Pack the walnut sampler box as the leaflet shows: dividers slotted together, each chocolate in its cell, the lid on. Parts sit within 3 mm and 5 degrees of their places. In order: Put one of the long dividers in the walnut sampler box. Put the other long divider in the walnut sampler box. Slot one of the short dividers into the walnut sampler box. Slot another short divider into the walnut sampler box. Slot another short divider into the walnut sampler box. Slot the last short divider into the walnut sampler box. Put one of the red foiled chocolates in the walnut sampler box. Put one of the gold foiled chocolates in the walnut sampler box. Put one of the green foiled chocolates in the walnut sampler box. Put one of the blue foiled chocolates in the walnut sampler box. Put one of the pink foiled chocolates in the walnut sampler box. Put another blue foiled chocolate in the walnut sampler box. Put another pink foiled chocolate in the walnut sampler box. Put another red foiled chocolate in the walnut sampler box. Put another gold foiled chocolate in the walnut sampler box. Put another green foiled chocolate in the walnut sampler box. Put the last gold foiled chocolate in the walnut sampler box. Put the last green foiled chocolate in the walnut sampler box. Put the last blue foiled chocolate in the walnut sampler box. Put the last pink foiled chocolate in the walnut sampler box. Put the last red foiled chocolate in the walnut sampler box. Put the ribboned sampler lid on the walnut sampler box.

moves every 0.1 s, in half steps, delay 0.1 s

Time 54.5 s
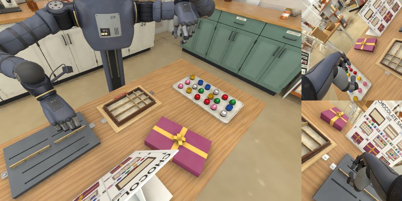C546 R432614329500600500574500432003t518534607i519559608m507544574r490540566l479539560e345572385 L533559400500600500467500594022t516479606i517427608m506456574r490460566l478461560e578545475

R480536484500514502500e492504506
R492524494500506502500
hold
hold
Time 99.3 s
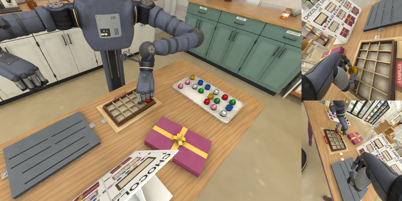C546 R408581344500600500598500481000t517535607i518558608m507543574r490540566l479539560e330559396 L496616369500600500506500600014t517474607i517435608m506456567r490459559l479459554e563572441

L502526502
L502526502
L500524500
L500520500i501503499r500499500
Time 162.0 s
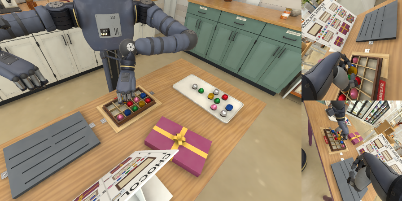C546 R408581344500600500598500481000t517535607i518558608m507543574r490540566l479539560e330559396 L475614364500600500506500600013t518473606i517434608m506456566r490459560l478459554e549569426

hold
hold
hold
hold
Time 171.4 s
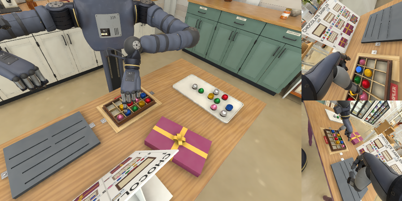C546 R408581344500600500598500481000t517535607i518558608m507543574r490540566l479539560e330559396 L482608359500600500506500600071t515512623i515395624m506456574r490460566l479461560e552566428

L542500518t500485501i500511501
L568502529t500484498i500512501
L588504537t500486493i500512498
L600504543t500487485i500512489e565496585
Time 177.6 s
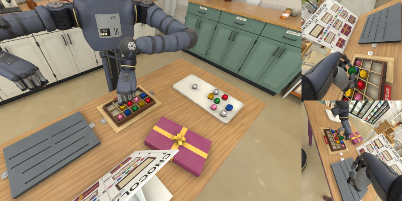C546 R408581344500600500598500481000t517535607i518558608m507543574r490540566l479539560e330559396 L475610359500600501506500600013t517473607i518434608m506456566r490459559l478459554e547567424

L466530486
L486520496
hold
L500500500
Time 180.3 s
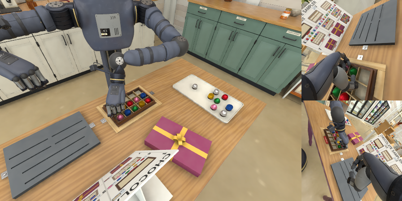C546 R408581344500600500598500481000t517535607i518558608m507543574r490540566l479539560e330559396 L466623356500600500506500600020t516477607i517428608m506456574r490460566l479461560e539574420

L512466504t500501500
L532458510
L556456516
L582470521500502500500e568478547
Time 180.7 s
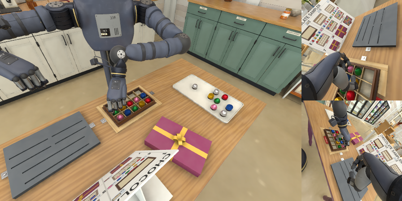C546 R408581344500600500598500481000t517535607i518558608m507543574r490540566l479539560e330559396 L469615357500600500506500600022t516479607i517427608m506456574r490460566l479461560e542570421

L598490527e575488561
L606498529e575494571
L606500529e571494577
L606500527500502500500
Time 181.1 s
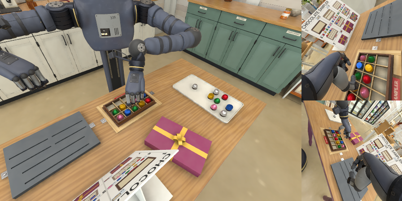C546 R408581344500600500598500481000t517535607i518558608m507543574r490540566l479539560e330559396 L488611362500600500507500600022t516479607i517427608m506456574r490460566l479461560e557567433

L604500529
L604500529
L606500529502502500500
L606500529
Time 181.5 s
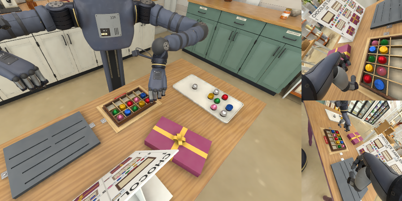C546 R408581344500600500598500481000t517535607i518558608m507543574r490540566l479539560e330559396 L511611368500600500508500600022t516479607i517427608m506456574r490460566l479461560e570566451

L606500527e533484582
L604500527
L604500527500502500500
L606500529
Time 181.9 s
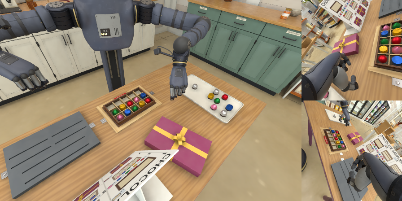C546 R408581344500600500598500481000t517535607i518558608m507543574r490540566l479539560e330559396 L533611374500600500509500600022t516479607i517427608m506456574r490460566l479461560e576564468

L606500529
L606500529
L604500529
L604500527500502500500
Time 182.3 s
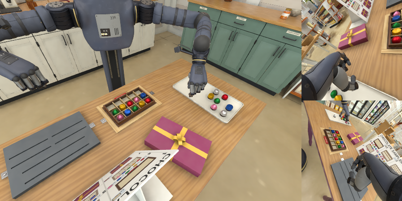C546 R408581344500600500598500481000t517535607i518558608m507543574r490540566l479539560e330559396 L556611380499600500510500600022t516479607i517427608m506456574r490460566l479461560e579562482

L604502527
L598516527e500496526
L588532523e500498516
L562536515500502498500
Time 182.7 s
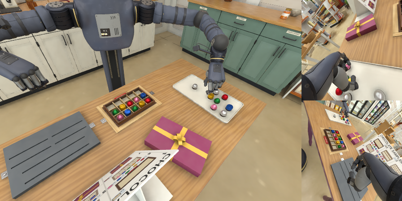C546 R408581344500600500598500481000t517535607i518558608m507543574r490540566l479539560e330559396 L578613386499600500511500599022t516479607i517427608m506456574r490460566l479461560e579562489

L536532510
L514520504
hold
hold
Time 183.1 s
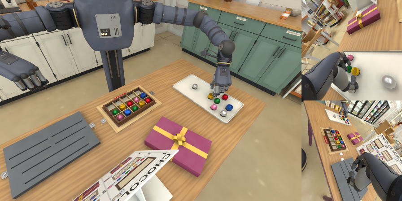C546 R408581344500600500598500481000t517535607i518558608m507543574r490540566l479539560e330559396 L587619389500600500512500599022t516479607i517427608m506456574r490460566l479461560e579562490

hold
hold
L500510498
L500522496t501496500i501505500
L500526496t501495500
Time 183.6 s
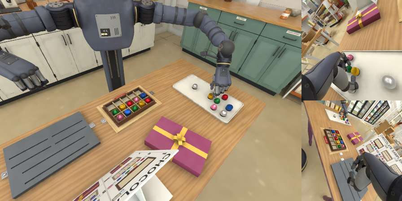C546 R408581344500600500598500481000t517535607i518558608m507543574r490540566l479539560e330559396 L587620388500600500511500599022t516479607i517427608m506456574r490460566l479461560e579563490

L500522498i501506500
L500514500i500506500
Lt500498500i500505500
Lt499502499i500501499
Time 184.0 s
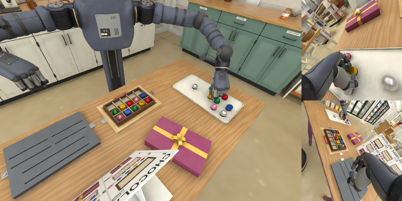C546 R408581344500600500598500481000t517535607i518558608m507543574r490540566l479539560e330559396 L587624388500600500511500599014t517474607i518434608m506456574r490460566l479461560e579564489

Lt500499498i501502498m500500498r500500498l500500498
Lm500500497r500500497
Lt500496499i500503499m500500497l501500497
Lt500497500m500500497r500500497
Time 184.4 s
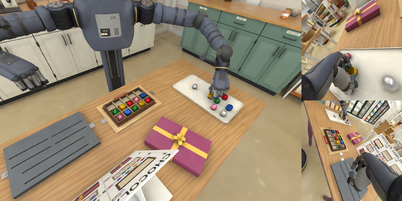C546 R408581344500600500598500481000t517535607i518558608m507543574r490540566l479539560e330559396 L587625388500600500511500599015t517475606i518435607m506456572r490460564l479461558e579564489

Lm500500497r500500497l501500498
L500498498m500500497l500500498
L500484500m500500497r499499498
L498466500
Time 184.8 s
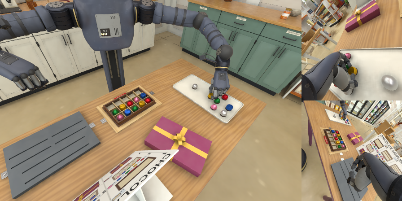C546 R408581344500600500598500481000t517535607i518558608m507543574r490540566l479539560e330559396 L587624388500600500511500599013t517474607i517435608m506456568r491460561l479461555e579564489

L492450500l500499499
L478446500
L448448500500498500500
L420456503
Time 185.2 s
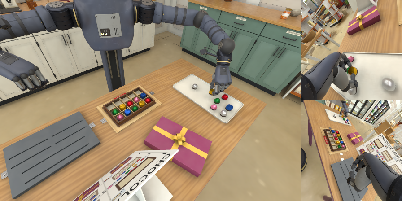C546 R408581344500600500598500481000t517535607i518558608m507543574r490540566l479539560e330559396 L585615388500600500512500599013t517474607i517435608m506456567r490459560l479460554e579562490

L400474505
L392492503
L388500503500498502500e500498488
L388500503e500498480
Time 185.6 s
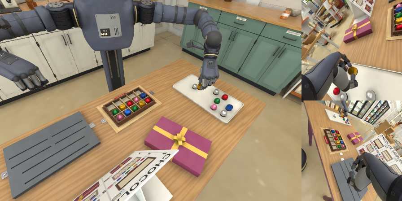C546 R408581344500600500598500481000t517535607i518558608m507543574r490540566l479539560e330559396 L566609388500600500510500599013t517474607i517435608m506456566r490459560l479460554e579561491

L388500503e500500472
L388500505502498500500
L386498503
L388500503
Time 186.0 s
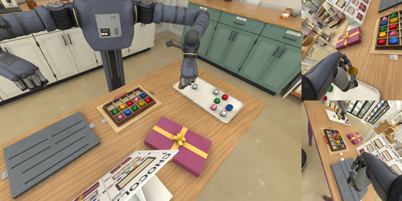C546 R408581344500600500598500481000t517535607i518558608m507543574r490540566l479539560e330559396 L542609389500600500509500600013t517474607i517435608m506456566r490459560l479460554e579561486

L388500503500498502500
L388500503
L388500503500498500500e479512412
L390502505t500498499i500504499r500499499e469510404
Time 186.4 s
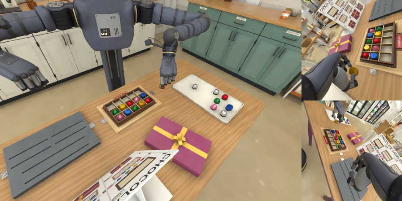C546 R408581344500600500598500481000t517535607i518558608m507543574r490540566l479539560e330559396 L518609390500600500508500600011t517473606i518437607m506456566r490459560l479460554e577564472

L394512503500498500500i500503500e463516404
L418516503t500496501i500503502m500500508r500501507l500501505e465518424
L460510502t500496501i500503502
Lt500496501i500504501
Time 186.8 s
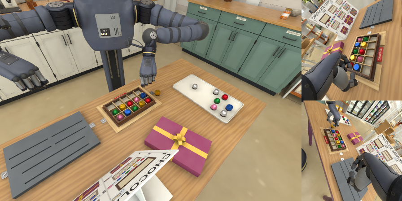C546 R408581344500600500598500481000t517535607i518558608m507543574r490540566l479539560e330559396 L496611390500600500506500600007t517470606i518440607m506457568r490459560l478460555e570567453

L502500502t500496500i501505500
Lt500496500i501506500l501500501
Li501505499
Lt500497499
